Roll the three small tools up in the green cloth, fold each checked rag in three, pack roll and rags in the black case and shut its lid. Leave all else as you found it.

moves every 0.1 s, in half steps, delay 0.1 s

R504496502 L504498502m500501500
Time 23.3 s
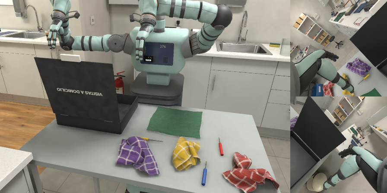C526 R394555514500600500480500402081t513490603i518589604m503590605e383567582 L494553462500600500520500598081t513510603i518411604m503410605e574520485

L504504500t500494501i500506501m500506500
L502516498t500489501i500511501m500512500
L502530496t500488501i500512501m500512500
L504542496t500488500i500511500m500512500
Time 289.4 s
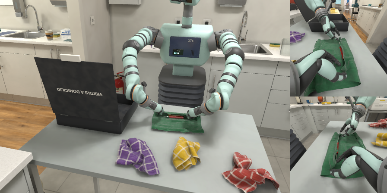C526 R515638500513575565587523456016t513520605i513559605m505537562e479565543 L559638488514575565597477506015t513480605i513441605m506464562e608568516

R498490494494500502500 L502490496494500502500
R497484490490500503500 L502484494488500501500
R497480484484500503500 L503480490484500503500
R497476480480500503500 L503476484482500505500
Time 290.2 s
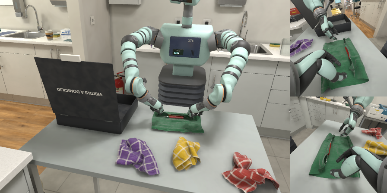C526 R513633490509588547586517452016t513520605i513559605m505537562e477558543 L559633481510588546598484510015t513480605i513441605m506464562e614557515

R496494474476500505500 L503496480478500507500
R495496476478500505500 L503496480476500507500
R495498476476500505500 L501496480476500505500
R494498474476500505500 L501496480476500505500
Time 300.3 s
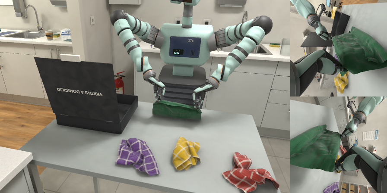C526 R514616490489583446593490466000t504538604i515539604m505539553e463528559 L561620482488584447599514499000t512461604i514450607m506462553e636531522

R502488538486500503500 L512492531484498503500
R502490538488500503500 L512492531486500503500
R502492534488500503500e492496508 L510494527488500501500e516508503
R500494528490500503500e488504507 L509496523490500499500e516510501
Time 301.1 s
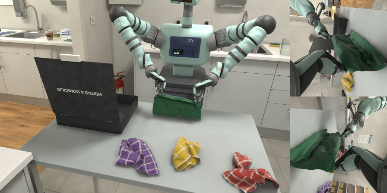C526 R515613501487574435594488468000t504538604i515540605m505539553e461525563 L564617491486574435599516498000t512461604i514450607m506462553e640531524

hold
hold
hold
R498498504498500502500 L504498502
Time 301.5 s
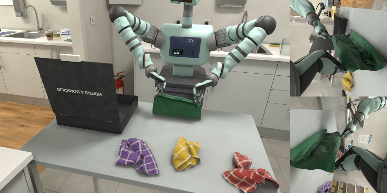C526 R515613501487574435594488468000t504538604i515540605m505539553e461525563 L564618491486574434599516497000t512461604i514450607m506462553e640532523

R500498508e492508502 L504496506498500500500e510510499
R501496510498500502500e488512503 L504496508496500500500e514514499
R501496512496500502500e490510503 L503496512496500500500e512512499
R501496516494500502500e490510503 L503496514496500502500e512512499
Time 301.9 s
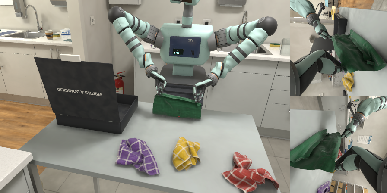C526 R516613502486573433594488468000t504538604i515540605m505539553e459526563 L564617493486573433599517497000t512461604i514450607m506462553e643534524

R503494518494500502500e490510503 L503494516494500502500e512514501
R503494518494500502500e490512503 L505494518492500502500e512514501
R503496518494500502500e488514503 L505494516492500502500e512514501
R503496516494500502500e488514503 L503494514e508510498
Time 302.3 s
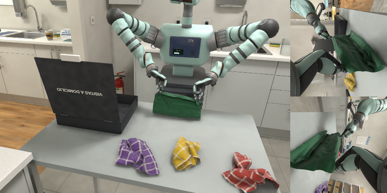C526 R517612506486569429594487469000t504538604i515540604m505539553e456528565 L564616496485569429598518496000t512461604i514450607m506462553e646536524

R503496514494500502500e490514501 L501496512496500500500
R501496510e490510503 L501496510496500500500
R500498508e494514502 L502498508
Re494508502 L502498504498498500500
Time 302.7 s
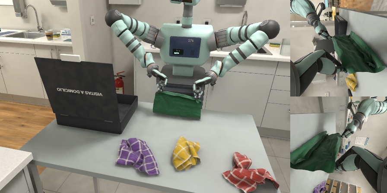C526 R517611508485567427594487469000t504538604i515540604m505539553e454531565 L564616498484567428598518496000t512461604i514450607m506462553e646537524

hold
L502498502500500500500
R500498502
hold
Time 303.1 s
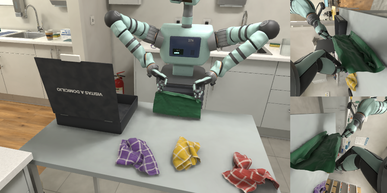C526 R517611508485567427594487469000t504538604i515540604m505539553e454531566 L565615498485567427598518496000t512461604i514450607m506462553e646537524

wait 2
R500498502498500500500 L500496502
R500496504
R500494504 L502494504498500500500
R500494504500500502500 L502494504
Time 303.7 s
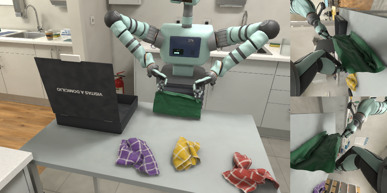C526 R517611508485566427594486469000t504538604i515540604m505539553e453531566 L564615498485567427598518496000t512461604i514450607m506462553e646537524

R500494504 L502494502498500500500
R500494504498500500500 L502492502
R500494504e494506504
Re492510504 L500496502
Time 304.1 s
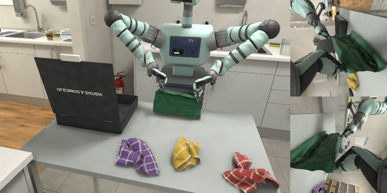C526 R518610509485566426594486469000t504538604i515540604m505539553e453531566 L565614498485566426598518496000t512461604i514450607m506462553e647536524

R500496502 L500496504
Re498506500 L502496502498500500500
L502498502
hold
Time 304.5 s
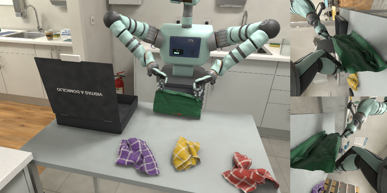C526 R518610509485566426594486469000t504538604i515540604m505539553e452532567 L565614498485565426598518496000t512461604i514450607m506462553e647536524

hold
hold
hold
Re494508502
Re475532511
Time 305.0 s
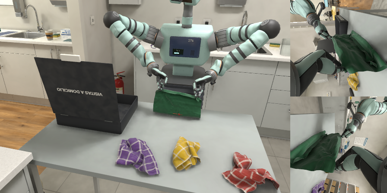C526 R518610509485566426594486469000t504538604i515540604m505539553e451533567 L565614498485565426598518496000t512461604i514450607m506462553e647536524

Re463554518
Re461564520
Re465568522
Re467572524
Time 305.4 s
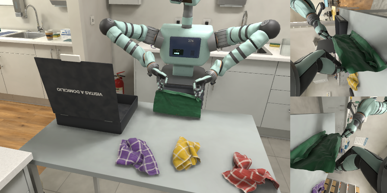C526 R518610509485566426594487469000t504538604i515540604m505539553e443545571 L565614498485565426598518496000t512461604i514450607m506462553e647536524

Re473574522
Re477572523
Re483574521
Re489578521
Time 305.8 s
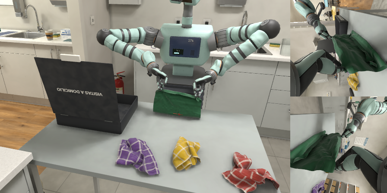C526 R518610509485566426594487469000t504538604i515540604m505539553e438561576 L565614499485565426598518496000t512461604i514450607m506462553e647536524

R500498504498500502500e491558517 L502498504
R499500510 L502500508
R503504514498500500500 L503504512498500500500
R505504518496500500500 L505506516
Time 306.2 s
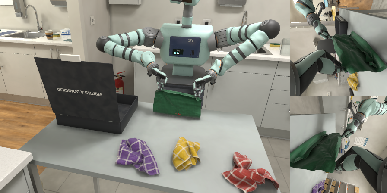C526 R518610510485565426594487469000t504538604i515540604m505539553e437569579 L565614500485565426598518496000t512461604i514450607m506462553e647537524

R505508524 L507508520498500500500
R504510530496500502500 L507508524496500502500
R506512532 L506510526496500502500
R506512530496500500500 L506510526496500500500
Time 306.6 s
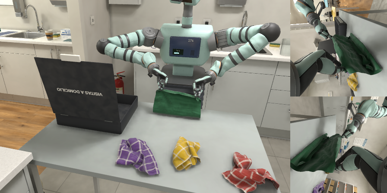C526 R519613516484563424594487470000t504538604i515540604m505539553e436573581 L566616505484563424598519495000t512461604i514450607m506462553e648541523

R506512530 L506512526496500500500e492520494
R506514530498500502500 L506514526
R508518529e502570526 L507514524
R513520525e518652563 L507516522
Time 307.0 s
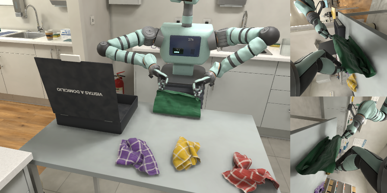C526 R521616522484561423594487470000t504538604i515540604m505539553e436582586 L567619510484562423598519495000t512461604i514450607m506462553e647546522

R509518523e556706605 L505516520
R503516524498500500500e608714635 L505516520
R498520526498502500500e644684637 L505518522
R498522526e649630615 L507518522
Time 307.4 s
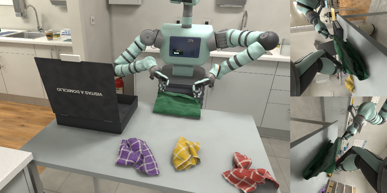C526 R522621527485562423595486471000t504538604i515539604m505539553e457625611 L568624514484562423598519495000t512461604i514450607m506462553e647551521

R501524522500502500500e611572581 L507520518
R503526518504502500500e553528545 L505520514504500498500
R503526516506502500500e517506525 L503522512508500498500
R501526514508502498500e503500520 L501524512508500498500
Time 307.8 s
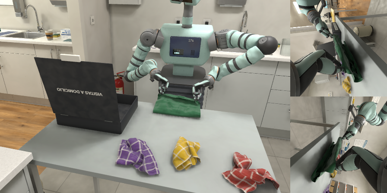C526 R522627531484564425594487469000t504538604i515540604m505539553e472634624 L569629518484564425598519495000t512461604i514450607m506462553e646556520

R501526514508500498500e499498516 L503522510508500496500
R501528514508500498500 L503522510508500496500
R501528510510500499500 L503524510510500499500
R502528508512500499500 L504524506512500499500e492504498
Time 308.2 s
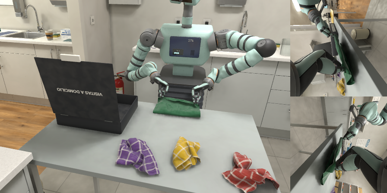C526 R523634534485569429594487468000t504538604i515540604m505539553e473634627 L569635520485569429598518496000t512461604i514450607m506462553e646559519

R502526504512500499500 L502522502512500497500
R500522502512500497500 L502520500510500497500
R498518502510500497500 L502516500510500497500
R500512502506500498500 L500510500508500496500
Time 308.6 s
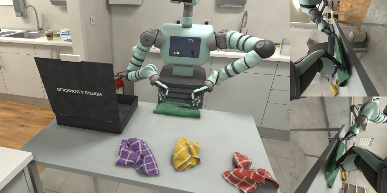C526 R523639534487575435594488467000t504538604i515540604m505539553e472634627 L569640521486575436599516498000t512461604i514450607m506462553e644559519

R500506502504500500500 L500504500
L502500500
hold
hold
R498500498 L500500498t503486494i503523491
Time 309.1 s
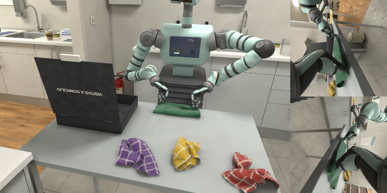C526 R523641534487576437594489467000t504538604i515539604m505539553e472634627 L569641521487576437599516498000t512461604i514450607m506462553e644559519

R498502498t509508498i501493497m500499502 L500502496t502494497i501516494m500500502
R498500498t508492501i499509501m500499503 Lt502509500i500501498m500501503
Rt507482501i498520501m500499505 L502500498t502519501i500490499m500501508
Rt509480500i498523501m500499507 L500496498t501519501i499486500m500501505
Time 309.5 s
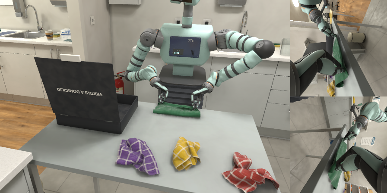C526 R522641534487576437594489467000t506534604i514542604m505538555e472633626 L569641520487576437599515498000t513465604i514453605m506463555e644559519

R502494500t506485499i499517500m500498504 L500492500
R500488500502500500500t502493500i500506500m500499503 L502488502502500500500m500500502
R500484502504500498500t500498500m500500502 L502486502506500500500
R500480502508500496500i500499500 L502480500508500498500
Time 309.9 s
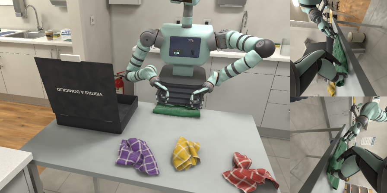C526 R522640534487577438594489467019t513517604i513562605m505536561e471633624 L569640520487577438599515498017t513481605i513440606m506464560e645557519

R498476502512500499500 L504474500510500497500m500500502
R496470502514500499500 L508470500514500497500e521464513
R496468502516500497500 L510468499518500497500e525458518
R496468500520500495500e481488447 L510470497520500495500
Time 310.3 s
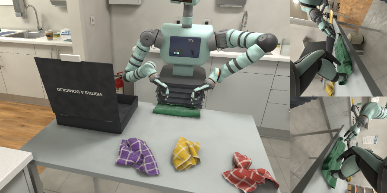C526 R522635534488583445593491466019t513517604i513561605m505536562e468632616 L571635520489583446599513500017t513482605i513440606m506464562e648548522

R494470498520500495500e479484443 L510470497520500495500
R494476498518500495500t500501500e479482451 L508474494518500497500
R494480498514500497500e482482463 L506480496514500497500
R498488500508500498500e491490479 L504488500
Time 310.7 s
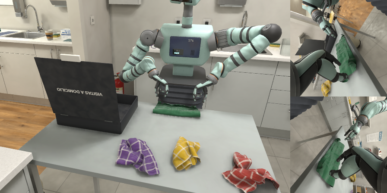C526 R521629534491590458593493464019t513518604i513561605m505536562e463628606 L573630519491590458599511501018t513482605i513440606m506464563e650538525

hold
hold
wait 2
L500498500
R500498500
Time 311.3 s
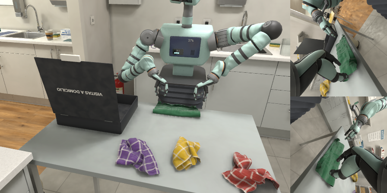C526 R521629534491591460593493464018t513518604i513561605m505536562e463628605 L573629519492591460599510502018t513482605i513440606m506464563e650538525

L500498500
hold
hold
hold
R498496500502500500500 L496496500504496502500t500504500i500496500
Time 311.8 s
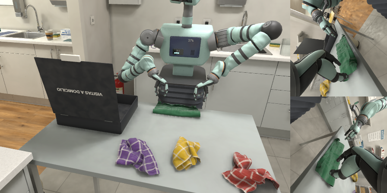C526 R521629533491591460593493464018t513518604i513561605m505536562e463628605 L573629518492591460599510502018t513482605i513440606m506464563e650538525

R494494498504500498500 L494494498506492502500t500509500i500491500
R490492495506502498500 L492492496508488504500t500514500i500486500
R488490493506504498500 L488492495510482507500t500517500i500484500
R486488491508504496500 L486490493514478507500
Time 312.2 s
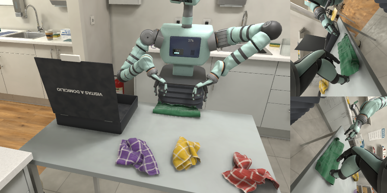C526 R519628532492593464592494462018t513518604i513561605m505536562e461626602 L571628517492593465598513512038t513495605i512425606m506464563e649538525

R485488491512504495500 L485488491515476509500i500494499
R483488491512504497500 L485488491515474511500
R481486489512504497500 L485488491515472509500
R483486489512504497500 L485488489515472509500
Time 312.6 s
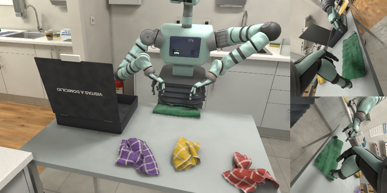C526 R515626530494596473591494459018t513518604i513561605m505536562e457621598 L568626515492597475593517533048t513503605i512419605m506464563e648539524

R483486491512506497500 L485488489515474511500
R483486491512506495500 L485490491515474511500e486502495
R485486489512504495500e491486483 L483490491515474509500
R483490489512504497500 L481492491514472507500
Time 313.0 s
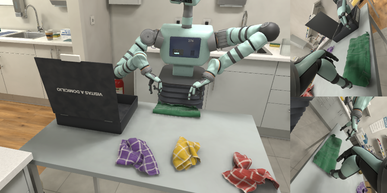C526 R511623527497599483589495455018t513518604i513561605m505536562e453617593 L564625512488598485582518554048t513503605i512419605m506464563e645539523

R483492489512504497500 L478494493510470507500
R485496489512504497500 L474500494506470504500
R485496487512504499500 L468500494502468500500
R485498487512504499500 L466502496500466498500
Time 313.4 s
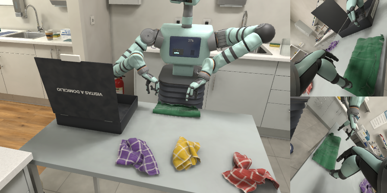C526 R507623525498600493588498452018t513518604i513561605m505536562e451613590 L558625511489599488566516573048t513503605i512419605m506464563e637541519

R485500487512504497500 L468504498500468500500
R485500487512502497500 L468502498500468500500e437508488
R485498487512502499500 L468502498500468498500e430504492
R485498487512504499500 L468502498500468498500e430504496
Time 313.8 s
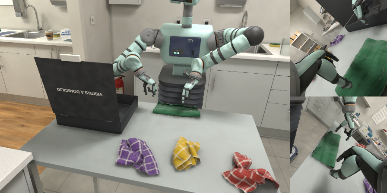C526 R504623521500600503587501450018t513518604i513561605m505536562e450609587 L550626509493599487546515588048t513503605i512419605m506464563e622543517

R487498487512504497500 L468504496500468500500
R489498487510504499500 L472502496500472500500
R491498489508502498500 L480502499502476500500
R494498494506502498500 L486500501500482500500
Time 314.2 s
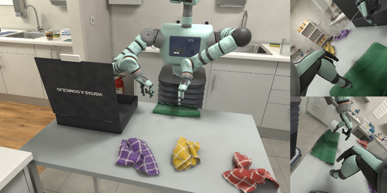C526 R500623519502599512585504448018t513518604i513561605m505536562e449606584 L544627508496599487525514596048t513503605i512419605m506464563e610545517

R498498498 L490498501500488500500
R500496500
R502496500500500500500
L502498500
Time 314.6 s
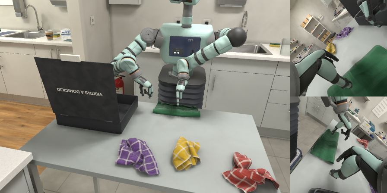C526 R500624518503599513585504448018t513518604i513561605m505536562e449606584 L542627508497599487520514597048t513503605i512419605m506464563e606545517

L502498500
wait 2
L504496502
R504496502
L504496500
hold
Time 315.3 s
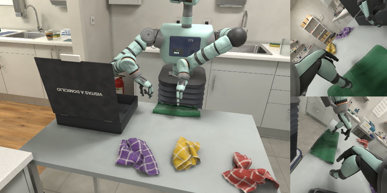C526 R500624518503599513585504448018t513518604i513561605m505536562e449606584 L542627508497599487520514597048t513503605i512419605m506464563e607545517

hold
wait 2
Lt500502499i502497500m499499509
Lt500505499i503494500m498492527
Lt500507499i504493499m498468539
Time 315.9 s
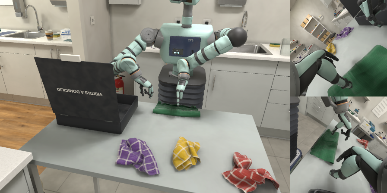C526 R500624518503599513585504448018t513518604i513561605m505536562e449606584 L543627508497599487520514597052t513504604i514416605m505463575e607545517

Lt500506499i504495499m499450531
Lm500456514
Lm500478501
Lm500491500
